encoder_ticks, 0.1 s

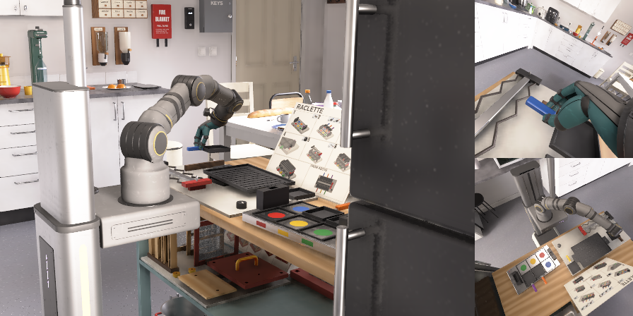R joints -30 57 2 51 42 68 -62, 459 394 974, -34 3 -94, 10 100 0, 11, tips 13 28 104, 19 51 105, 5 52 105. Torso joints 577. Base. Camera -612 -1451 1409, 54 81 -22, 83 -56 0
1701,2696,2065,2633,2531,2821,1344,11,13,28,104,19,51,105,5,52,105,577,0,0,2048

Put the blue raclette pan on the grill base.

1701,2696,2065,2633,2531,2821,1344,0,15,45,98,18,42,102,5,44,101,577,0,0,2048
